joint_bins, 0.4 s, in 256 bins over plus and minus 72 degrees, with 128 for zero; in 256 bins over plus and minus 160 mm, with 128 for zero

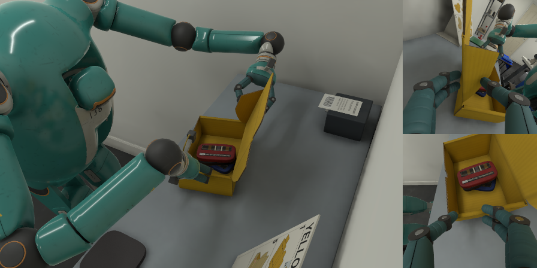R joints 44 54 -33 112 86 -74 64, 416 -117 86, 2 58 -81, 97 -20 -11, 43, tips 0 -31 145, 12 29 146, -12 30 147. L joints 61 32 -22 52 111 -92 29, 548 91 140, -19 -90 -38, -93 4 37, 35, tips 0 27 145, 12 -24 146, -12 -25 146. Torso joints 474. Base. Camera 618 -698 759, -20 72 -67, 98 20 -8

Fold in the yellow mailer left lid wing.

128 128 128 128 128 128 128 87 128 128 128 128 128 129 128 128 128 128 133 128 124 132 123 123 92 128 128 128 128 124 128 128 125 128 128 128 128 128
